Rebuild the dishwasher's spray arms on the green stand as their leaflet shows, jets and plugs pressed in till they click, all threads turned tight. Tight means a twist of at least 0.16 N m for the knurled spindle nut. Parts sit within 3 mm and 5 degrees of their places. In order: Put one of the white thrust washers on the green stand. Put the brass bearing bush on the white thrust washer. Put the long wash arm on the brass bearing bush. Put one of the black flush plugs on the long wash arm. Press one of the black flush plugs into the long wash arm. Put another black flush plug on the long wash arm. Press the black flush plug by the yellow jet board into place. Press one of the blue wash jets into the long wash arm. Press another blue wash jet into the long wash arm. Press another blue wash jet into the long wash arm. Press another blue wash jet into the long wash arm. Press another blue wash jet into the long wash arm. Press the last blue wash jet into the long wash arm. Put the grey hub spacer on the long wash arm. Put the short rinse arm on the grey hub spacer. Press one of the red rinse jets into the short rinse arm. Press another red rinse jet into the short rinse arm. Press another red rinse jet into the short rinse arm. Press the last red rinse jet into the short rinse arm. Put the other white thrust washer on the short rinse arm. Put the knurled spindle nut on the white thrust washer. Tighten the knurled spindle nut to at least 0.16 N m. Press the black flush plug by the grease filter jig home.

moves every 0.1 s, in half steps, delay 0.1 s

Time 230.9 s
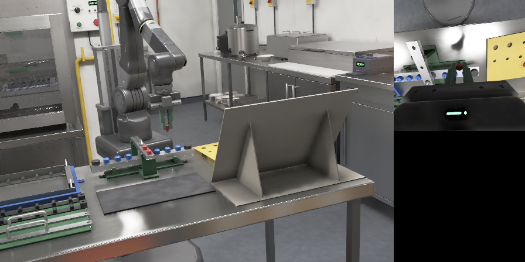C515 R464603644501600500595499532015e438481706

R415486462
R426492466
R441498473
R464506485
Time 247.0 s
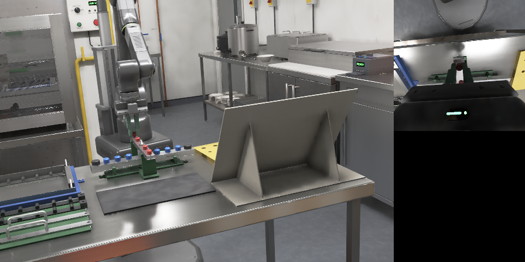C515 R436608648500600499595500532015e431480709

hold
hold
hold
R500500502
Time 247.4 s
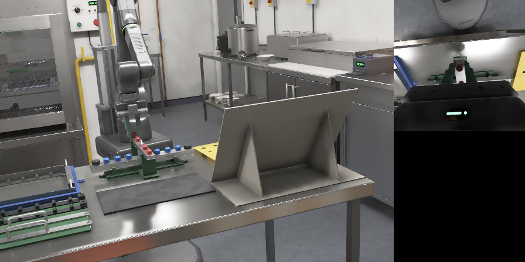C515 R436609648500600499595500532025e431480708

hold
hold
hold
R500496500
R500492500502500500476
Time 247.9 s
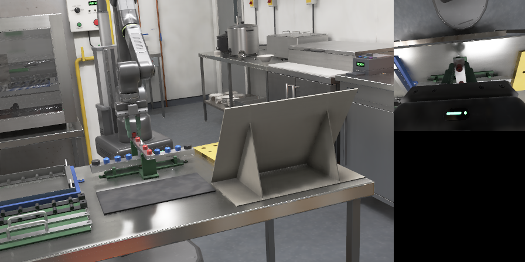C515 R436609648500600499595500532025e431480708

hold
hold
hold
hold
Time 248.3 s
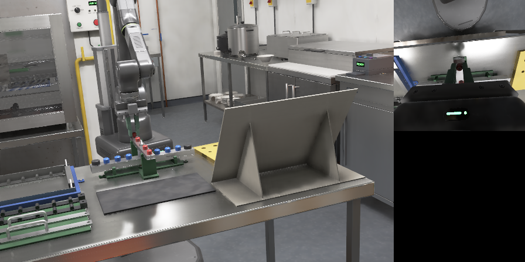C515 R436608648501600500595499532015e431480709

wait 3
R500486502
R500474502
R500468502498498502500
R500470502
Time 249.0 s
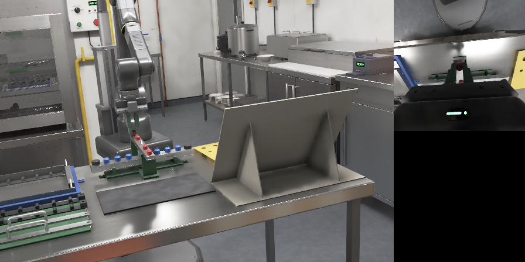C515 R436605648500600500595499532015e430479712

R500482502
hold
hold
hold
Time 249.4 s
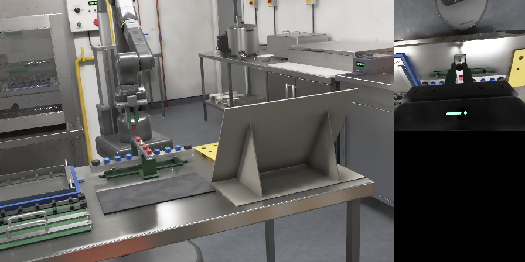C515 R436601648499600500594501533015e428479715

hold
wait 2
R500512502495502497500
R502526502491502496500
R502528502493500497500
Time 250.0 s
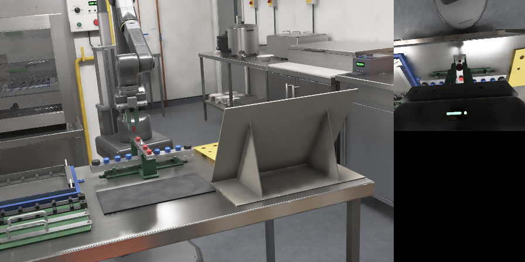C515 R436603648501600498595500532015e429479715

R500526502
R500524500
R500520500
R500522500
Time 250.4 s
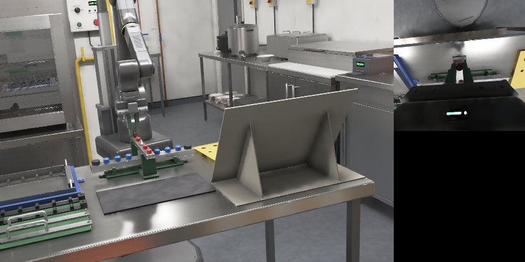C515 R436608649502600496595500532015e430479711

R500524500
R500518500
hold
R500504500
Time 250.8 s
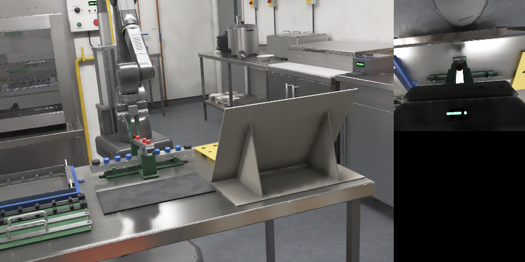C515 R436610649502600495595500532015e431480709

R500498500506500501500
R500490500509500502500
R500486500507500503500
hold
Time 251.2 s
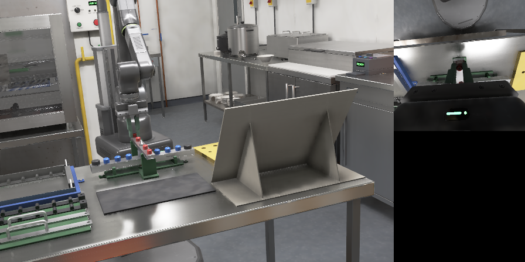C515 R436609648501600499595500533015e431480709

hold
R500498502
hold
hold
hold
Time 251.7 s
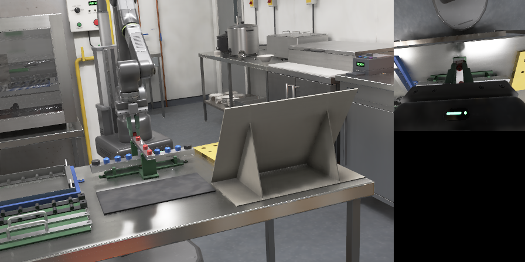C515 R436608648500600500595500533015e431480709

R500504500
R500508500500500500510
R500506500
hold
hold
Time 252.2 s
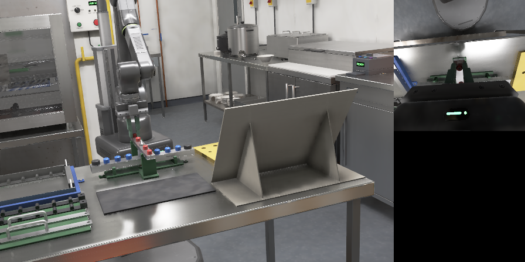C515 R436609648500600500595500533024e431480708

hold
hold
R500486502
R504474501
R517474503
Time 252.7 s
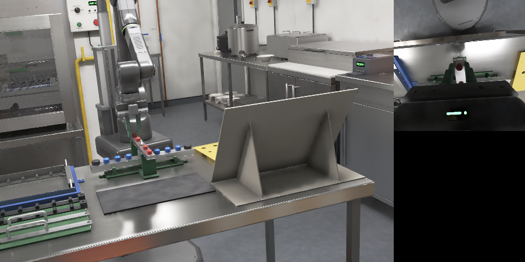C515 R436608648500600500595500533025e431480709

R535482501
R562490504
R587496505
R601502506
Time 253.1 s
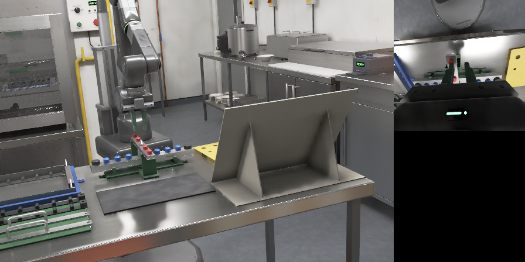C515 R444604649500600500595500533025e431479713

R607506505500500500527
R608510507
R608512507
R608512507502500498500
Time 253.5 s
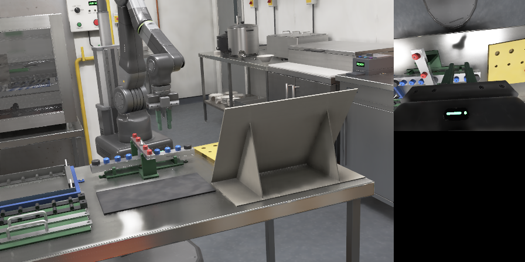C515 R467605650499600499595501532026e438480709

R608510507
R607510505
R607512505
R608512507
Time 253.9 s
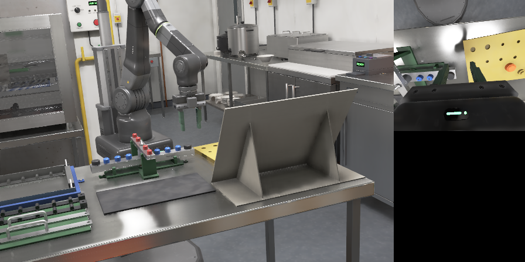C515 R491607651499600500595501532052e451484704

R608510507
R605510505
R605512505
R606512507
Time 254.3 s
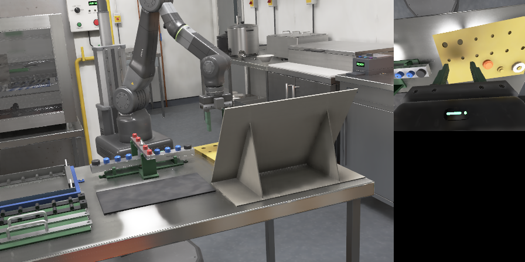C515 R515610653499600500595501532052e465489700

R606510507
R605510505
R603510505
R597512507
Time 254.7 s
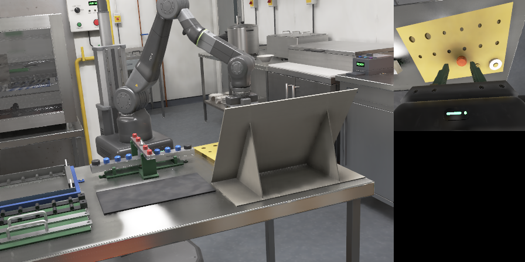C515 R539612654499600500595500532052e481497699

R593512505
R585514505
R570514504
R544514503
